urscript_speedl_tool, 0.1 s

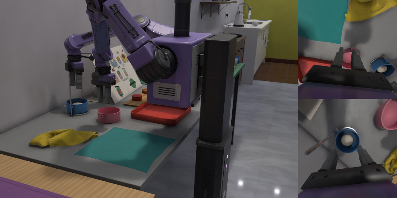R -361 432 1588, -1 100 0, 61 0 -79, 63. L -193 445 1382, 0 100 0, -91 0 41, 27. Base. Camera 577, 0 30 95, 100 -1 0

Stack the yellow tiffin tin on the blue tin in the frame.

speedl(in_tool([0.106, 0.097, -0.072, 0.00, 0.00, 0.00]), a=5) # right
rq_move(84) # right
speedl(in_tool([0.000, 0.000, 0.000, 0.00, 0.00, 0.00]), a=5) # left
rq_move(182) # left
set_base([0.000, 0.000, 0.00])
